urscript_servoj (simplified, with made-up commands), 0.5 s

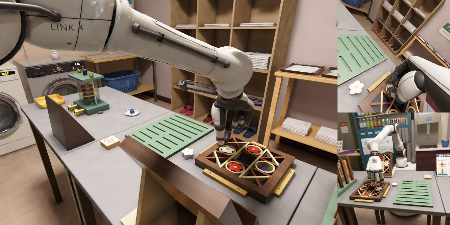R joints 10 26 85 15 46 -58, 760 -43 70, 1 0 -100, 95 32 1, 11, tips 21 49 176, 34 81 178, 9 81 178, -14 58 90, -31 56 81. Torso joints 303. Base. Camera 237 -324 416, 64 65 -40, 71 -71 -2
servoj([0.1807, 0.4455, 1.4770, 0.2698, 0.7976, -1.0069])
rq_move(234)
set_thumb([0.021, 0.049, 0.176])
set_index([0.034, 0.081, 0.178])
set_middle([0.009, 0.081, 0.178])
set_ring([-0.014, 0.058, 0.090])
set_little([-0.031, 0.056, 0.081])
set_torso([0.303])
set_base([0.000, 0.000, 0.0000])

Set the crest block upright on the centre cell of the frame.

servoj([0.0914, 0.3267, 1.6398, 0.4027, 0.9074, -1.3821])
rq_move(138)
set_thumb([0.021, 0.024, 0.177])
set_index([0.034, 0.109, 0.178])
set_middle([0.009, 0.108, 0.178])
set_ring([-0.014, 0.057, 0.094])
set_little([-0.031, 0.056, 0.084])
set_base([0.000, 0.000, 0.0001])
